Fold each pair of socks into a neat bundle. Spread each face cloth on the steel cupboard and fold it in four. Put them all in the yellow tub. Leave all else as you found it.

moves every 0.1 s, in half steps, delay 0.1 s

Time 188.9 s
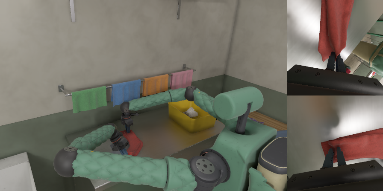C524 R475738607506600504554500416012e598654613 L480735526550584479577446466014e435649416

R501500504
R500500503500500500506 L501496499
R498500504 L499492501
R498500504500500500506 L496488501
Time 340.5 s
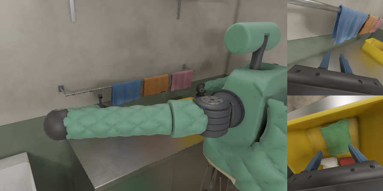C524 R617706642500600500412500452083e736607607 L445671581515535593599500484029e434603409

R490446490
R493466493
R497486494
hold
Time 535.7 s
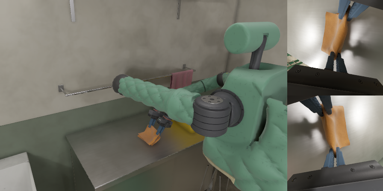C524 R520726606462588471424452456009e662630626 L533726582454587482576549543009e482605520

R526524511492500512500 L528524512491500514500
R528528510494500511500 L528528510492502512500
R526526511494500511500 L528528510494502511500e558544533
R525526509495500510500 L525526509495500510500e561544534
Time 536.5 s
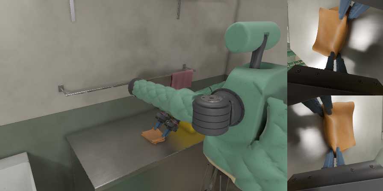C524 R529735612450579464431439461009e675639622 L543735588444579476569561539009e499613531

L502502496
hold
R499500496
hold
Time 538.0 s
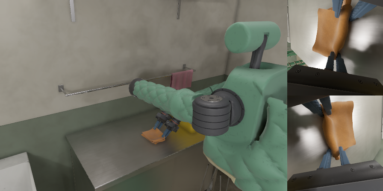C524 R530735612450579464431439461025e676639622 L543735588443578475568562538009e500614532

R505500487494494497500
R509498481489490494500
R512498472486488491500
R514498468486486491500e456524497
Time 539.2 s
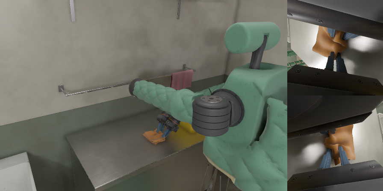C524 R535734601465575444432438461025e674643621 L543735588443578475568562538009e500614532

hold
hold
hold
R499502496
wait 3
R499502501503502500500
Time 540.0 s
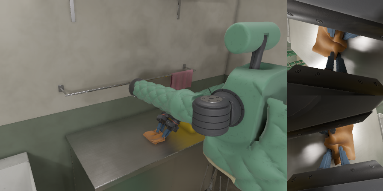C524 R535734601465575444432439461025e674643621 L543735588443578475568562538009e500614532

R495502507504504502495
R494500514507506502500
R489500521510508505495e469510499
R485500525512510508500
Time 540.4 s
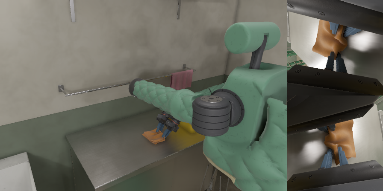C524 R534735604462576448431439461020e674642621 L543735588443578475568562538009e500614532

R485500528514510506500
R486502526514512506500
R485502525514512506500
R488504517511508506500
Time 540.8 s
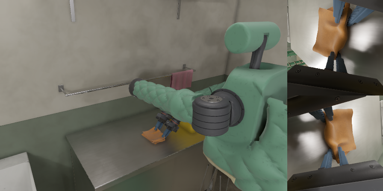C524 R531735610454578458431439461020e675640622 L543735588443578475568562538009e500614532

R491502508508506503500
R497502503
hold
hold
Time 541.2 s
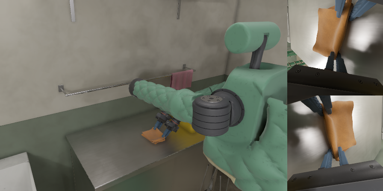C524 R529735612451579463431439461020e675640622 L543735588443578475568562538009e500614532

hold
R499502496501500501490
R499502496501500501490
R499502496500500500492
R499500499501500499494
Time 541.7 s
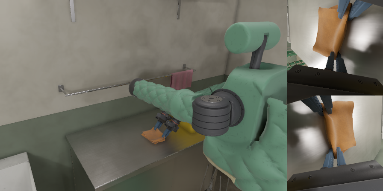C524 R529735612450579463432438461011e675640622 L543735588443578475568562538009e500614532

R499502499501500499494
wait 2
R500500497
hold
R500500497
L499500496
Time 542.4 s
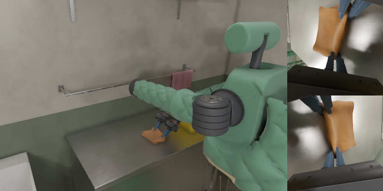C524 R529736612451579463432439460009e675640622 L543735588443578475568562538009e500614532

R499494496502502496500 L499494496503500497500
R496486496505502493500e453498505 L497486494505500493500
R493472493509502486500 L493474493508500488500
R492460491511502479500 L492462491511502482500
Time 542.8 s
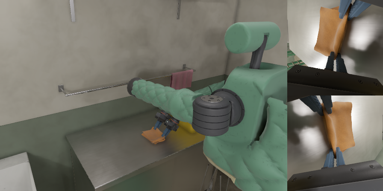C524 R529733612454582466429443459009e673636624 L542733588447582478572557540009e495612529

R493446493512504475500 L492448491514504476500e446480465
R499438496514506474500 L496438493514506474500e442474461
R506432497512510475500 L502432496511508476500e450478464
R513432499509514478500 L507432496508512479500e455482466
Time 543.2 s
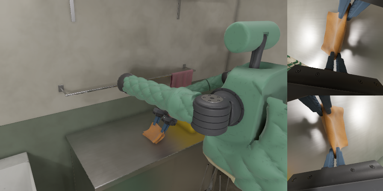C524 R528722611466590474420458458009e668626626 L541722587459590487580542542008e485604523

R520430504508514479500e464462509 L511430500508514479500e463480469
R525434504508514479500e466458507 L514434498506514480500
R525428507506514480500 L513432499508514482500
R531438504508516479500 L514440495506516480500
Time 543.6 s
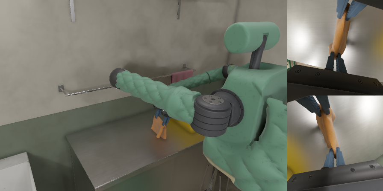C524 R532707612476596483411471465009e667614629 L543707587471596496589528536008e476595515

R532436506508518479500 L514436501506518480500
R537438507506520480500 L517438501506520480500e476496474
R542442507503524483500e489474502 L520444504505524485500
R548444510502528487500e499472501 L524446508500528489500
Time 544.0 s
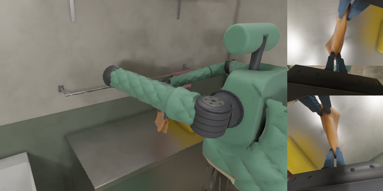C524 R539694614487599490404485476008e670605629 L546694587484599504596515524008e469589508

R552446512500530492500 L528448510499530493500
R553458511498530491500 L529458508499530493500
R555456512499530493500 L529454514500530492500
R556458514500528492500 L528462512499528493500
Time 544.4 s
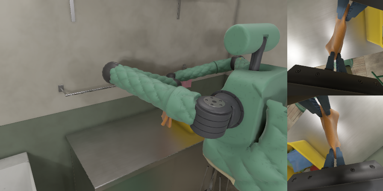C524 R552682618491599492400491501008e682597628 L552682591492599506600508500008e469584506

R559464511500528492500 L531466513500528494500
R560466512499528493500e519492496 L535466514499528493500
R565470514499530493500 L538470517499530493500
R567474514499530493500 L539474519502530493500
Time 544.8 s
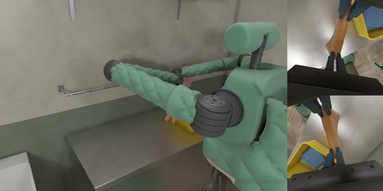C524 R563675621494600493402496518008e691595627 L558675594497600507598504483008e470582508

R570484511499530493500 L542486519500532494500
R569486513500532494500 L542486521500532494500
R570492511500532497500 L544490522500532497500
R570494508500532497500 L543494523500532500500
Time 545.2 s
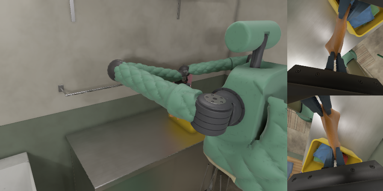C524 R578672625497600494408499540008e705593623 L567672599503600507592500461008e474583512

R570494508500532497500e532504487 L546494523500532500500
R569494507500530500500e529502487 L546494523501530499500e545526540
R569494507500530500500 L547496524501530499500
R569494507500530500500 L549496526500530500500
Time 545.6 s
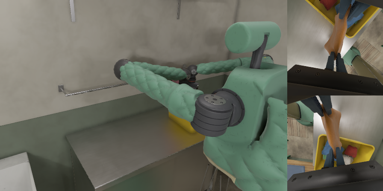C524 R594670628495600495421500561008e724593615 L577671606504600506579500439008e483584520

R572496507501530499500 L553496528500530500500
R573498509500530497500 L553498528500530500500
R570500508499528499500 L553500528500528500500
R567500511500526500500 L554500529500526500500e561530542
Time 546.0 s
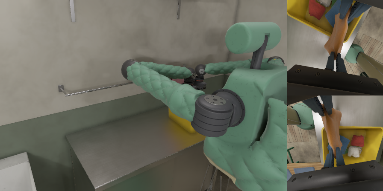C524 R610670630495600495436500577008e738595606 L589670613505600504564500423008e493587528

R569504513500522500500 L556504528501522501500
R569506513500520500500 L556506528503520500500
R563508512500518500500 L554508523501518499500
R552508509501514499500 L546508520500514500500
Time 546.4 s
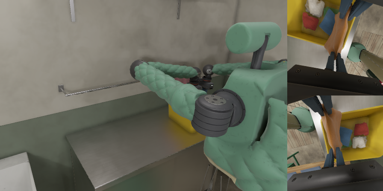C524 R624671634494600496447500585008e750597597 L600671620506600504553500415008e503589535

R537508507501510499500 L532508514500510500500
R520504504500508500500 L518506508500506500500
R508502500 L507502502
R503500497
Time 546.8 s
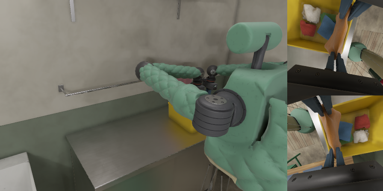C524 R629672636494600497452500588008e754598594 L605673622506600503549500413008e508591537

hold
hold
hold
hold
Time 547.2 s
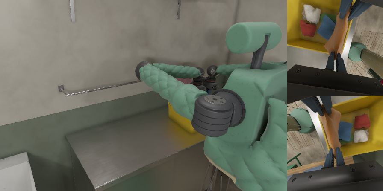C524 R629672635494600497452500588008e754598594 L605673622506600503549500413008e508591537

L502498496
R502498496
hold
hold
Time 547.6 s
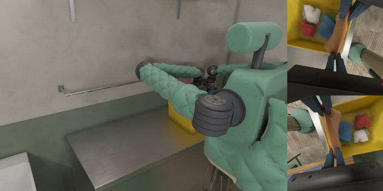C524 R630672635494600497452500588008e754598593 L605672622506600503549500413008e508591537

hold
hold
hold
hold
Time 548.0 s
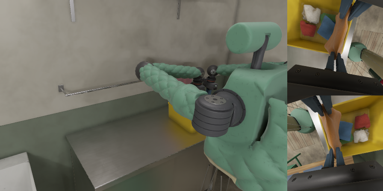C524 R630672635494600497452500588008e754598593 L605672622506600503549500413008e508591537

hold
hold
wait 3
R500504497 L500504497500502500500
R500510497499500499500 L500510497
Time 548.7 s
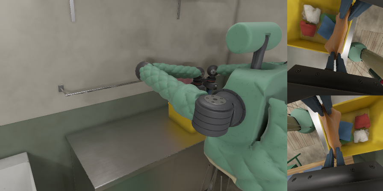C524 R630672635494600497452500588008e754598593 L605673622506600503548500413008e508591537

R500520497497500497500 L502522496499502499500e517536509
R501530499496502496500 L502530496496502498500
R501538499493502495500 L500538497494502497500
R502544496490500495500 L500542497490502495500
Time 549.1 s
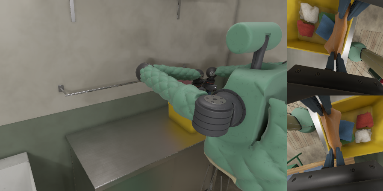C524 R630678636496600493452504588008e752598596 L605679622508600501548497412008e509595538

R503542494486500491500e441500551 L500542494485502492500
R503538492481500488500e434500555 L503536492479500489500
R503532489476502486500e430504557 L505536487476500486500
R508532485474502486500e430508554 L508534485475500488500
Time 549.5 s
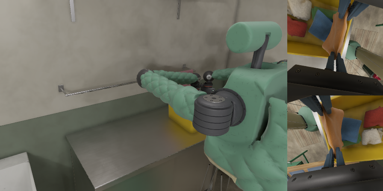C524 R630687635504598480453519586008e746599601 L606687622515598487547481414008e510605538

R508530485474500486500 L508530482474502486500
R509530483474500486500 L509528483474502486500
R508528482475500485500 L506530483474500486500
R508526485475500485500 L508526485475500488500
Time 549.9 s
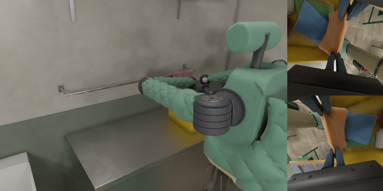C524 R632693632512593464456537582008e741599604 L607693619524593471544463418007e513614538

R506524486476500486500 L503524486476500489500e551554510
R505518487479500489500 L505522487479500489500
R505512490485500492500 L505514490485500492500
R505508493492500494500 L503508492490500495500
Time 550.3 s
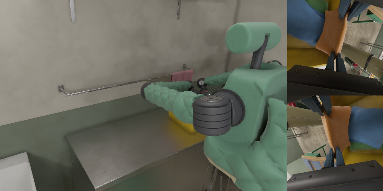C524 R633698630520584449460554574008e733602609 L608698617532584456540446426007e517624539

R503504494 L502502493
R503500494499500499500
R502498496
hold
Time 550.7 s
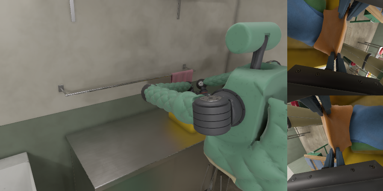C524 R633698630521583448460556573008e733602610 L609698617533583455539445427007e517624539

hold
hold
R500504497499500499500e451502529 L499504499
R499508499497500497500e445506532 L499508499497500500500
R499512501494500497500 L497514500493500498500
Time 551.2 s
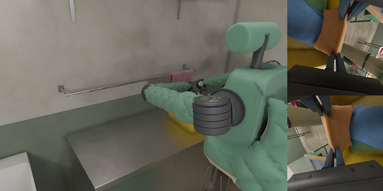C524 R633699630521583448461556573008e731601611 L608698617533583455540444427007e518625539

R498520504492500497500 L496520504492500497500
R494522511492500497500 L494524511493500495500
R489522515494500497500 L489524515494500497500
R489520521499500499500 L488520519499500501500
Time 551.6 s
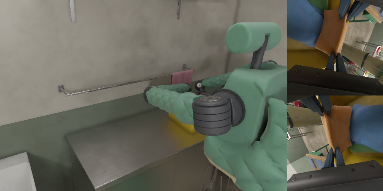C524 R631703632522580444462560570008e726603613 L607703619535580451538440430007e522629539

R488518522503500500500 L486518524503500503500
R486514524504500502500 L484514523506500503500
R486512526506500503500 L482514525506500503500
R485512528508500503500 L483514526507500505500e573508520
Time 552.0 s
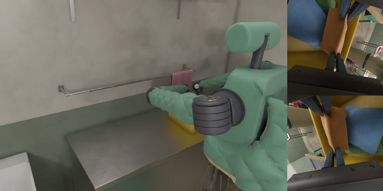C524 R628706638521581445461559571008e722605615 L604706625534581452539442429007e525630540

R485516528511500503500 L485518528510502507500
R485518528513498505500 L485516528512502508500
R486518526511498506500e444514525 L483518526512500508500
R486516526512500508500e444514525 L482518528512500508500
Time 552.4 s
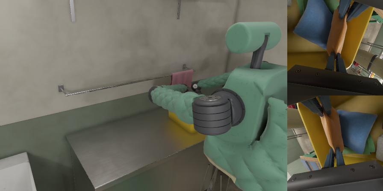C524 R625709644519585451459553575008e720605616 L601709631530585457541447425007e528628542

R485516528514500506500e445516523 L482518528514500506500
R485518528513500505500e441520525 L485518525514500506500
R486520526513500505500e441520525 L486520524512500508500
R488520525511500506500e442518523 L491518522511502506500
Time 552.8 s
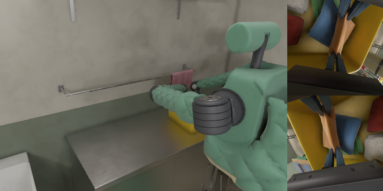C524 R622713650515589458457545579008e717605618 L597713637527590465543456421007e530628542

R488522525512500508500 L492522521511502506500
R488522522514500506500 L494524517512502508500
R489524521514500506500 L500524511514502506500
R489524518513500505500 L502524509513504505500
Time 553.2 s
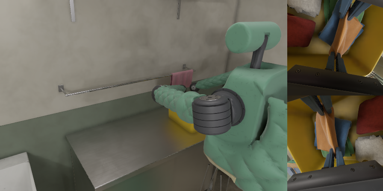C524 R618719657511593466455535582008e715607619 L594719643522594473545465418007e533628543

R492522512510500505500 L504522504510504505500
R495516507508500503500 L509516498e575538504
R500512503 L512510492504504502500e572542504
hold
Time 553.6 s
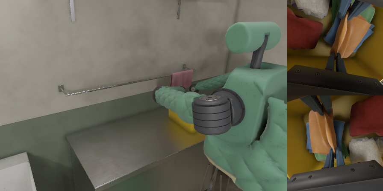C524 R617723659508595471454529584008e714608619 L592722646520595477546471416007e534630543

hold
L516498488
hold
R501500499503500500522 L517498489503504500523
R500496500506500503500 L512494492506502503500
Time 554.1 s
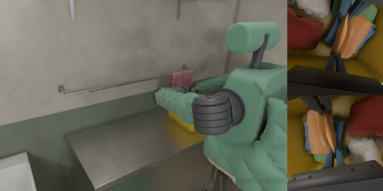C524 R617723660508596472454529584008e714608619 L592723647520596478546471416007e534632543

R499490501507500505538 L509490495507500505539
R496488504506500503500 L511486498507502502500
R495488507506500503508 L513486499507504502506
R495488507507500502500 L508486500506504503500
